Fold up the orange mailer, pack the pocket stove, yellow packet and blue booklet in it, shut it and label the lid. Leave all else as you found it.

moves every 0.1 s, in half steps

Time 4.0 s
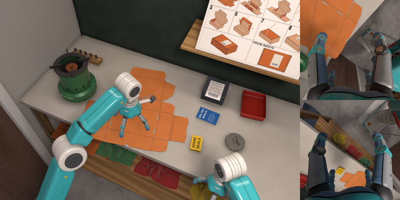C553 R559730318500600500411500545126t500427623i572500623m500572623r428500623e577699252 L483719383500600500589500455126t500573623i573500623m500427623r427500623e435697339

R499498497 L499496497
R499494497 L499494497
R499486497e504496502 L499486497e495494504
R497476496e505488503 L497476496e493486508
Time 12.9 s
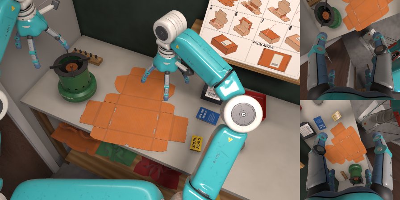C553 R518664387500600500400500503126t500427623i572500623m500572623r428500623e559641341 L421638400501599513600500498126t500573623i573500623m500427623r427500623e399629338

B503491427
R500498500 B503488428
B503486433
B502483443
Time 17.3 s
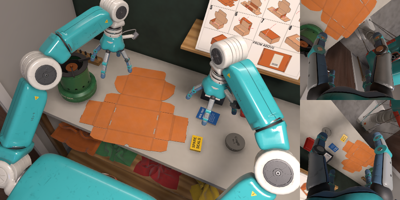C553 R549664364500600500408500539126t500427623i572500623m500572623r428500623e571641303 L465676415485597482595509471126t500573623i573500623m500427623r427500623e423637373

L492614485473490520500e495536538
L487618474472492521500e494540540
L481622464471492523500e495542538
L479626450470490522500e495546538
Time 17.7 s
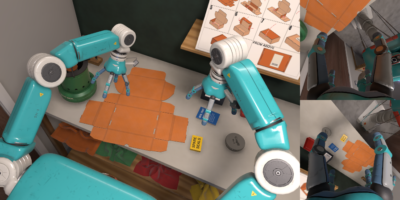C553 R549664364500600500408500539126t500427623i572500623m500572623r428500623e571641303 L462703408471587460595520475126t500573623i573500623m500427623r427500623e423645381

L483630434466490520500e490556543
L495628417464486512500e487566550
L517612407460480499500e479574550
L538586400458472489500e473580549
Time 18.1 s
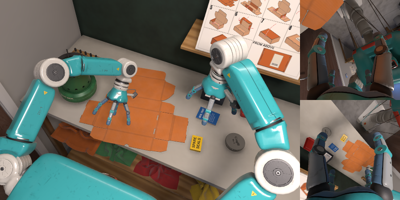C553 R549664364500600500408500539126t500427623i572500623m500572623r428500623e571641303 L463729389474570433596518481126t500573623i573500623m500427623r427500623e420659391

L557556399457464483500e466584545
L565528406456458481500e460584540
L567504414452452483500e454586534
L565480426447450489500e448592529
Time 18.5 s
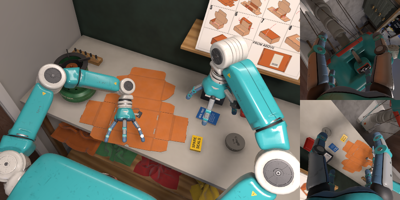C553 R550664364500600500408500539126t500427623i572500623m500572623r428500623e571641303 L478733368507543410599505510126t500573623i573500623m500427623r427500623e412678400

L563458443442448494500e446594523
L562434465439444499500e444594515
L566406492431440506500e443586508
L565380524423440513500e447576501
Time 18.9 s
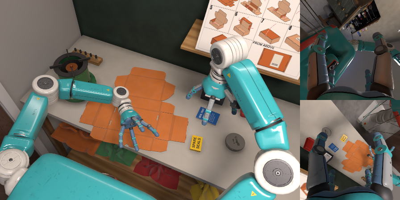C553 R549664364500600500408500539126t500427623i572500623m500572623r428500623e571642303 L494716363546498411587521545126t500573623i573500623m500427623r427500623e401697403

L555366553415446518500e456566497
L537364582407452520500e458562493
L516374604399460522500e456562490
L495388622395470522500e458560486
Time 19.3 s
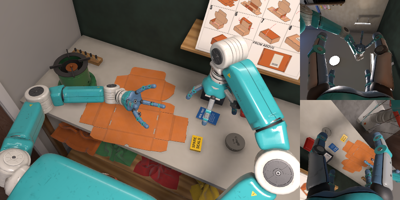C553 R549664364500600500408500539126t500427623i572500623m500572623r428500623e571641303 L501687384575457450564566539126t500573623i573500623m500427623r427500623e391710402

L485414628395476522500e458552484
L494456615405478528500e468536487
L516504588425480537500
L538542559447482547500
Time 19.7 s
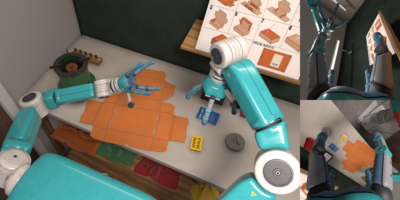C553 R549664364500600500408500539126t500427623i572500623m500572623r428500623e571641303 L502682408591458493542591495126t500573623i573500623m500427623r427500623e384717399

L548568537461484554500
L544582524468486558500
L533590515474486561500e511470508
L519592508477486563500e512474507
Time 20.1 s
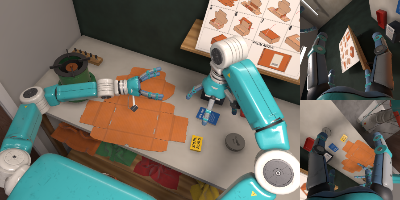C553 R549664364500600500408500539126t500427623i572500623m500572623r428500623e571641303 L511702413600501508501597475126t500573623i573500623m500427623r427500623e386712401

L504594500478488561500e511476506
L493592496481490560500e511472506
L479586493484492559500e511470506
L467580489485492558500e513470505
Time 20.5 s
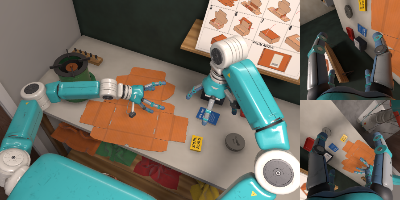C553 R549664364500600500408500539126t500427623i572500623m500572623r428500623e571641303 L508723413588545512462584461126t500573623i573500623m500427623r427500623e389706402

L459574487486492556500e511472504
L452564483487494554500e510476503
L446556482487496552500
L443550483488496551500
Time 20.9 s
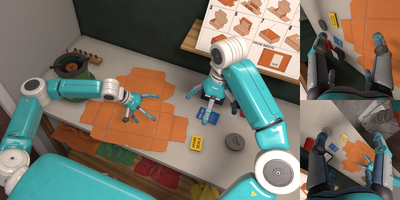C553 R549664364500600500408500539126t500427623i572500623m500572623r428500623e571641303 L496738409563577509435558451126t500573623i573500623m500427623r427500623e390701403

L441538484492496548500
L442530482492496544500
L442524482493498542500
L444516486493498537500
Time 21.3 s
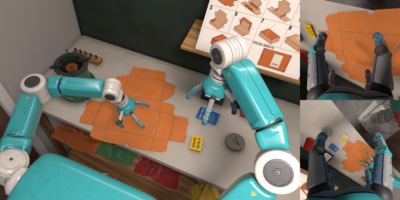C553 R549664364500600500408500539126t500427623i572500623m500572623r428500623e571641303 L483746406534594505421532447126t500573623i573500623m500427623r427500623e392696403

L448510487495498534500
L450508487494498531500
L457504488496500528500e504498500
L463500489498500524500e504496500
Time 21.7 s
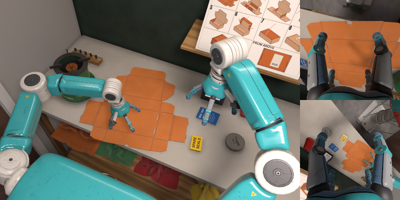C553 R550664364500600500408500539126t500427623i572500623m500572623r428500623e571641303 L472747403513599502417512446126t500573623i573500623m500427623r427500623e393693403

L467498489497500521500
L474496493498500517500
L480496496498500512500
L486496497498500508500
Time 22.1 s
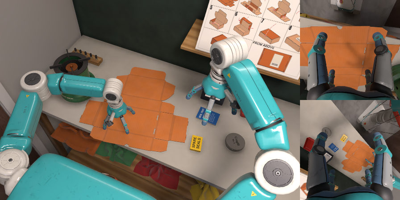C553 R549664364500600500408500539126t500427623i572500623m500572623r428500623e571641303 L467747402501600500416501446126t500573623i573500623m500427623r427500623e394691403

L490496497500500504500
hold
L499498497
hold
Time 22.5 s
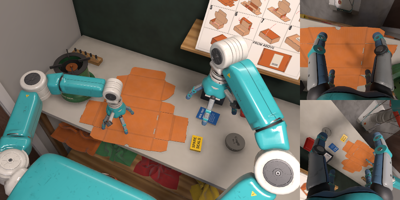C553 R549664364500600500408500539126t500427623i572500623m500572623r428500623e571641303 L466747402500600500416500446126t500573623i573500623m500427623r427500623e394691403

hold
hold
hold
L499496497
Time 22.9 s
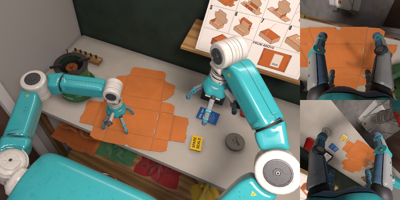C553 R549664364500600500408500539126t500427623i572500623m500572623r428500623e571641303 L466747402500600500416500446126t500573623i573500623m500427623r427500623e394691403

L499494497
hold
hold
hold
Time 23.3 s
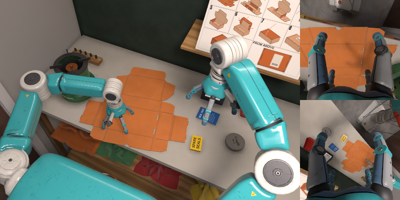C553 R549664364500600500408500539126t500427623i572500623m500572623r428500623e571641303 L466747402500600500416500446126t500573623i573500623m500427623r427500623e394691403

hold
R494500499501498503500
R486504501501494510500
R477510505500490516500
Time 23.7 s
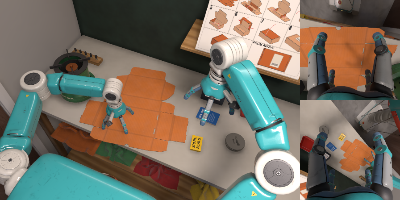C553 R547665365495600500407495536126t500427623i572500623m500572623r428500623e572642303 L466747402500600500416500446126t500573623i573500623m500427623r427500623e394691403

R468514508502486522500
R459516509503482529500e510512503
R449514511505480537500e512514502
R441512511507480542500e515522506
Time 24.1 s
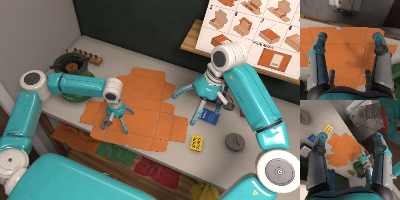C553 R537669367472596501407472523126t500427623i572500623m500572623r428500623e574645304 L466747402500600500416500446126t500573623i573500623m500427623r427500623e394691403

R435510510508480548500e518528510 L499498497
R431502510509480555500e519530506
R428490511510484562500e521534507
R428478511509488567500e521538507
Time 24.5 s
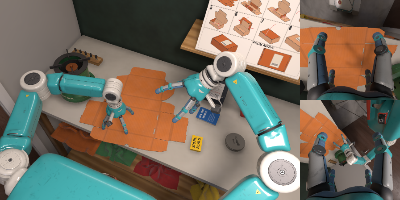C553 R521668371434575501425434507126t500427623i572500623m500572623r428500623e578651306 L466747401500600500416500446126t500573623i573500623m500427623r427500623e394691403

R434466512512492570500e522538505
R447452519512500575500e524542502
R462444525508508577500e526546503
R479438534505516578500e525548500
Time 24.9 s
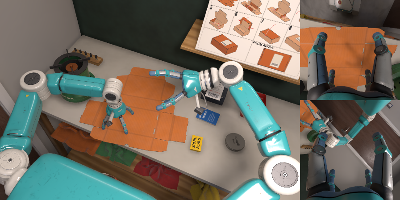C553 R510657376404528507472404501126t500427623i572500623m500572623r428500623e583660307 L466747402500600500416500446126t500573623i573500623m500427623r427500623e394691403

R501436544502524576500e524550497
R525442555497532573500e524554497
R545452563490540569500e524554493
R564472571481546565500e523550487
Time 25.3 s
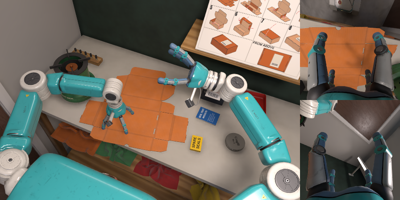C553 R517645390408477533526404505126t500427623i572500623m500572623r428500623e588671306 L466747402500600500416500446126t500573623i573500623m500427623r427500623e394691403

R580498575472548560500e522550485
R590526576464548553500e520556488
R595554572456546544500e519552481
R591582563448542538500e517552482
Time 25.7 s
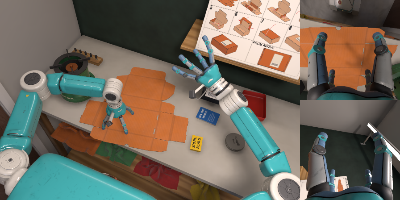C553 R538653407439463570563423514126t500427623i572500623m500572623r428500623e592682303 L466747402500600500416500446126t500573623i573500623m500427623r427500623e394691403

R580606550443538530500e515550481
R567624532438530526500e513550480
R554636513436522522500e514546474
R542644498434514521500
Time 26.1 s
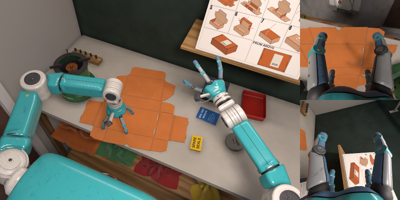C553 R552682414460492591580448530126t500427623i572500623m500572623r428500623e595693298 L466747402500600500416500446126t500573623i573500623m500427623r427500623e394691403

R532644483434508525500e509536475
R526636469436504529500e509554471
R514632458438498530500
R506612451444498528500
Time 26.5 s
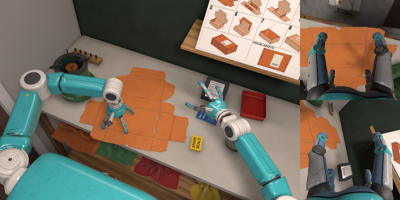C553 R557713407460527588588485545126t500427623i572500623m500572623r428500623e597700292 L466747401500600500416500446126t500573623i573500623m500427623r427500623e394690403

R496600445449496527500
R492584443454496525500
R489570444460494524500
R487554449466494520500
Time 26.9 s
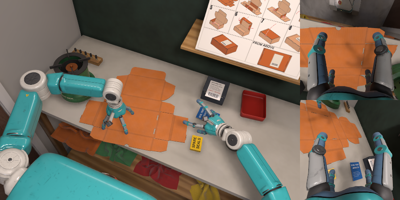C553 R555732395450545574586517548126t500427623i572500623m500572623r428500623e598705286 L466747401500600500416500446126t500573623i573500623m500427623r427500623e394691403

R485542456472494519500e503506486
R487530461477494517500e503504486
R488522468482494513500e502506488
R492512477488496509500e501502494
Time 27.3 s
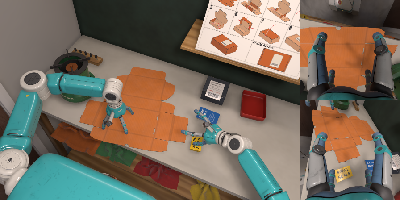C553 R552739387442550564581535547126t500427623i572500623m500572623r428500623e599706283 L466747401500600500416500446126t500573623i573500623m500427623r427500623e394691403

R494506485493498505500e500504496
Re500504496
R499498497
hold
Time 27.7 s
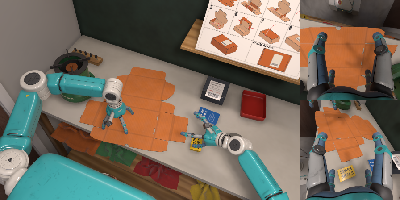C553 R552740386440550563580537547126t500427623i572500623m500572623r428500623e599707283 L466747402500600500416500446126t500573623i573500623m500427623r427500623e394691403

hold
hold
hold
R499494497
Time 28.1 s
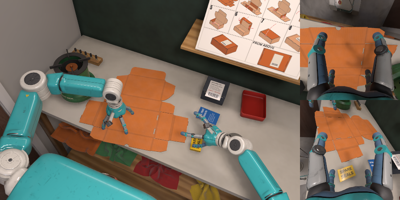C553 R552740386440550563580537547126t500427623i572500623m500572623r428500623e599707283 L466747401500600500416500446126t500573623i573500623m500427623r427500623e394691403

hold
hold
hold
Lt500501500i501500500m500499500r499500500
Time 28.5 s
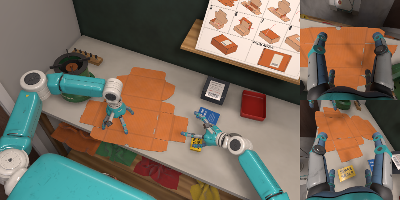C553 R552739386441550563580537547126t500427623i572500623m500572623r428500623e599706282 L466747401500600500416500446126t500573623i573500623m500427623r427500623e394691403

Lt500509496i509500496m500491496r491500496
Lt500520488i520500488m500480488r480500488
Lt500527481i527500480m500473480r473500480
Lt500523480i524500479m500476479r476500479
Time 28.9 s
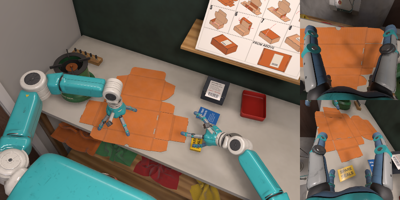C553 R552739386441550563580537547126t500427623i572500623m500572623r428500623e599706282 L466747401500600500416500446126t500596609i594500610m500406610r406500610e394691403

hold
hold
hold
hold
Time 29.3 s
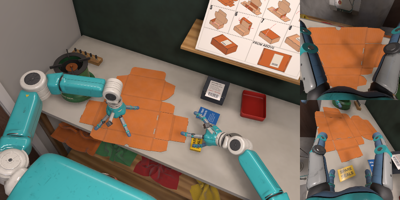C553 R552739386441550563580537547126t500427623i572500623m500572623r428500623e599706282 L466747401500600500416500446126t500605599i602500603m500398603r398500603e394691403

Rt500503501i499500501m500499501r501500501
Rt500523508i493500503m500493503r507500503
Rt500551508i475500508m500475508r525500508
Rt500573497i456500508m500456508r544500508
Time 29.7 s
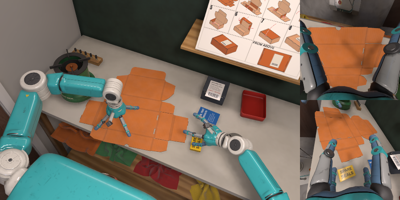C553 R552739386440550563580537547085t500461632i560500628m500560628r440500628e599706282 L466747401500600500416500446126t500605599i602500603m500398603r398500603e394691403

Rt500575479i455500505m500455505r545500505
Ri469500501m500469501r531500501
hold
Rt500508493i489500498m500490498r511500498
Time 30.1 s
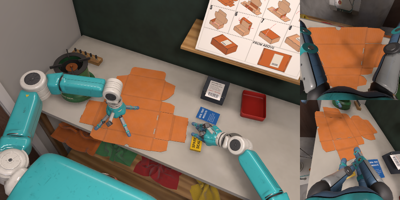C553 R552739386440550563580537547000t500520614i520500631m500526632r480500631e599706282 L466747401500600500416500446126t500605599i602500603m500398603r398500603e394691403

Rm500494499
Ri499500499m500495499r501500499 L508508502
Rt500503498i499500499m500497499r501500499 L528532511500498500500
Rt500502498i504500501r496500501 L545552518
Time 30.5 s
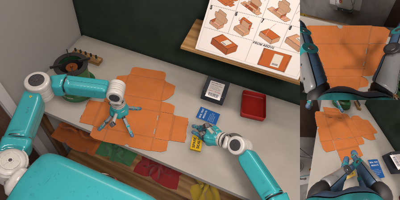C553 R552739386441550563580537547000t500520613i512500629m500526632r488500629e599706282 L470752403500600500416500445126t500605599i602500603m500398603r398500603e396693403

L553560520500498500500
Rm500496499 L551560519
L545560518
Ri501500500m500496499r499500500 L537560516
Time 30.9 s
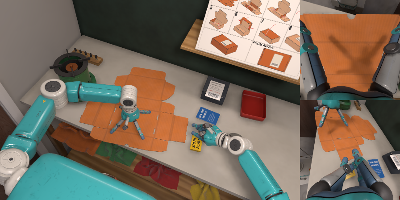C553 R552739386441550563580537547000t500520613i517500631m500525631r483500631e599706282 L481766408500600499417499444126t500605599i602500603m500398603r398500603e408701402

L521560507500498500500
L506548501
Ri499500499r501500499 L498524499
Ri499500499r501500499
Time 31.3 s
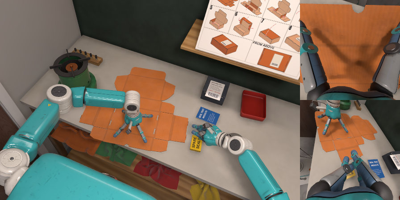C553 R552739386441550563580537547000t500520613i511500629m500524631r488500629e599706282 L482775408500600499417499444126t500605599i602500603m500398603r398500603e412707400

Ri505500501r495500501
hold
hold
L499502497
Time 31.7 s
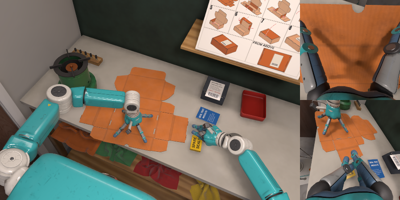C553 R552739386441550563580537547000t500520613i513500630m500524631r487500630e599706282 L482774408500600500417500444126t500605599i602500603m500398603r398500603e412707400

L501506498
L501506498
L498506499
L498508499
